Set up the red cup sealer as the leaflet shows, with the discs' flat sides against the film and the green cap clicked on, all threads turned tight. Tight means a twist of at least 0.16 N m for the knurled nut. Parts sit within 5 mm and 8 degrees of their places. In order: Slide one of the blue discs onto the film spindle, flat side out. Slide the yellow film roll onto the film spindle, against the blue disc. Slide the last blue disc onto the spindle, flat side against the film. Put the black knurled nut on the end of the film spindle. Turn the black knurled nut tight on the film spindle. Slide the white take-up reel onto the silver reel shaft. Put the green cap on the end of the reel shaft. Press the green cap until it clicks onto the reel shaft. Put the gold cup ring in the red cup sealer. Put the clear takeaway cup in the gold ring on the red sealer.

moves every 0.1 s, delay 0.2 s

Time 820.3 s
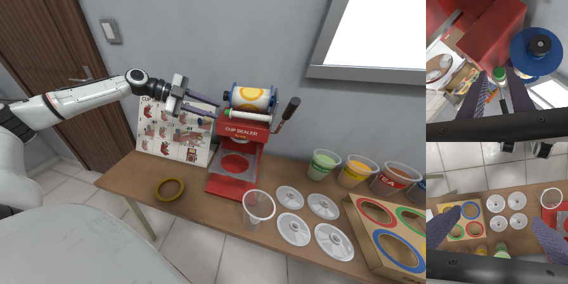C538 R583522274500600500417500556128e590474202 L501553370590543509524434571034e389535310 E534537

L469517489493493514500
L470523486493493514500
L471529483492492514500
L472533480492492514540
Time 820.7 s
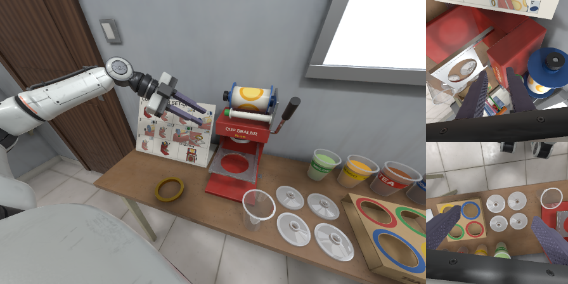C538 R583522274500600500417500556128e590474202 L485562364575564514528450582034e384537304 E534537

L473536479492493514540e493507487
L473539479492493515540e494508488
L473541480492493515540
L474541480493493514540
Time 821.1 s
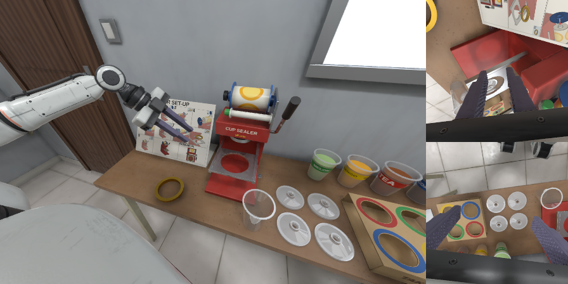C538 R583521274500600500417500556128e590474202 L475576355560579513527464590044e380540298 E534537

L475544480492493514540
L476545480492493514540
L478545481492493514540
L480545483492493514538
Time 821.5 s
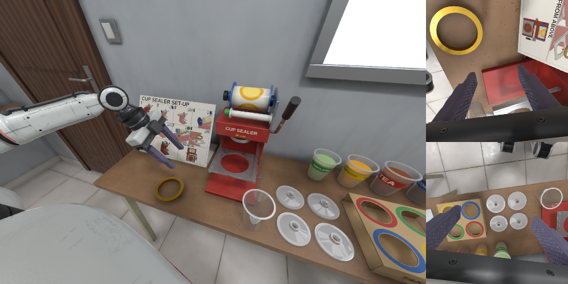C538 R583521274500600500417500556128e590474202 L463595347540591509522481596090e378540294 E534537

L483544485492493514500
L486541487493493513500
L490531492495495510500
L495520496497497507500
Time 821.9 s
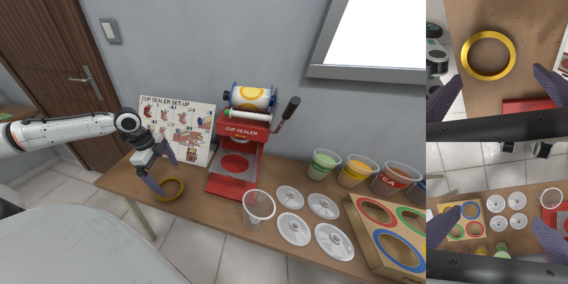C538 R583521274500600500417500556128e590474202 L456615340520598501514496599128e380538298 E534537

L498509498
L500502499499500501500
L500500500
hold
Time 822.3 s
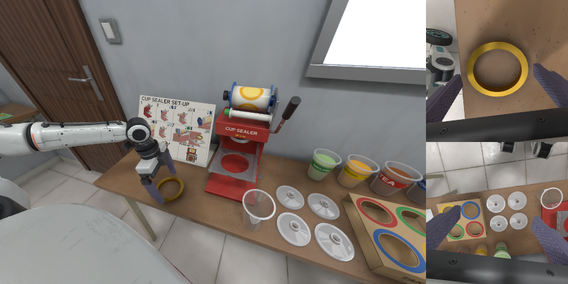C538 R583521274500600500417500556128e590474202 L454620338514599499511500599128e382538301 E534537

hold
L500504501
L501508501
L501510501500499500500
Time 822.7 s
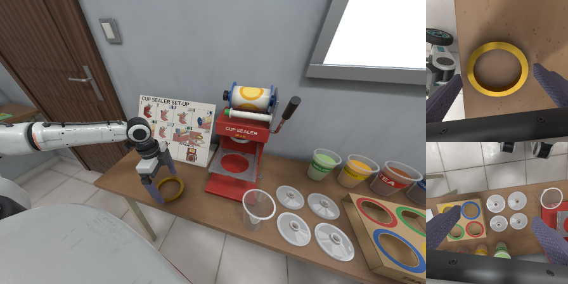C538 R583521274500600500417500556128e590474202 L454622339514599498511500599128e382538302 E534537

L501508501
L501505500
hold
hold
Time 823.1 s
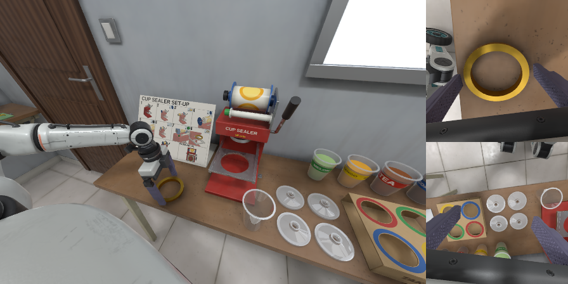C538 R583521274500600500417500556128e590474202 L455624339514599498510500599128e383538303 E534537

L500499500501500500478
L500500500
hold
hold
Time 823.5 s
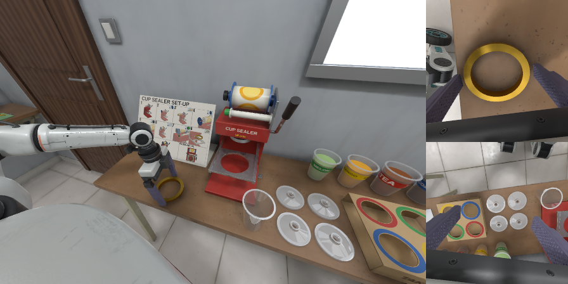C538 R583521274500600500417500556128e590474202 L455624339514599499510499599128e383538303 E534537

hold
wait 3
L501489500499499500500
L504477501499497499500
L512465502500493499500
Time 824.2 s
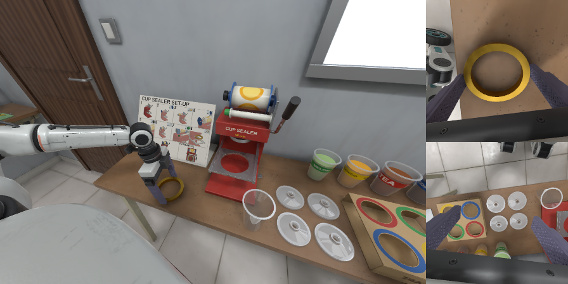C538 R583521274500600500417500556128e590474202 L455624339514599499510500600115e383538302 E534537

L519457502500490499500
L524453503499490499500
L526454504498489498500
L529456504499489498500e519490522
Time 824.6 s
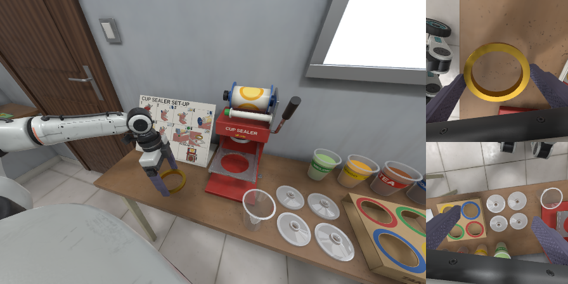C538 R583521274500600500417500556128e590474202 L461607340515599500498500600115e385537306 E534537

Re501498499 L532458504499490499500e523484525
L537464504499489500500
L542471504500487501500
L547481503500485501500
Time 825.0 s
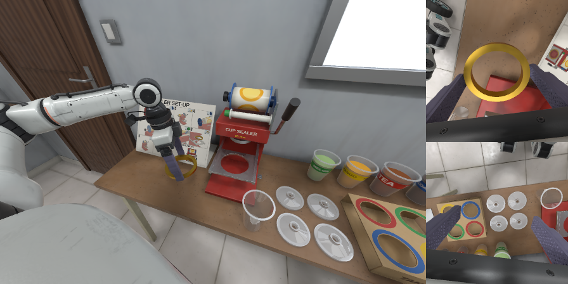C538 R583522274500600500417500556128e590474202 L474589342517599501481502598115e395532317 E534537

L550488503501484500500e546482526
L552496503501484500500e548482522
L552501503501483501500
L550505502501483501500
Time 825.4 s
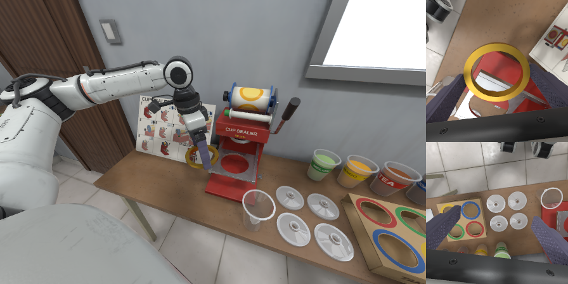C538 R583522274500600500417500556128e590474202 L496581343514599505459501591115e416524329 E534537

L545509501501483500500
L531510501500487500500
L517509501500492500500
L507505500500496499500
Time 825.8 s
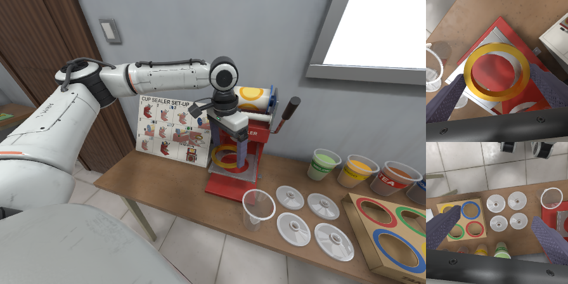C538 R583522274500600500417500556128e590474202 L517584344509599509436499577115e436521334 E534537

L502502500
hold
hold
L499503500
